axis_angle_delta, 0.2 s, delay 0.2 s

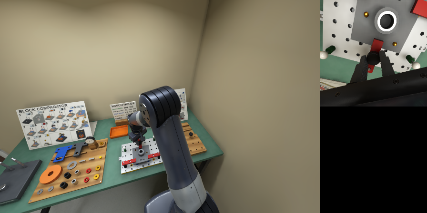R 476 158 62, 0 0 -100, -56 83 0, 27. Base. Camera 25 132 706, 76 -20 -61, -25 -97 0

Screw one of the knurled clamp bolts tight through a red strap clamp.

position: 0.0 0.0 0.1; rotation: -0.09 0.08 -0.99 0.5; gripper: 4.2
base: 0.0 0.0 0.0
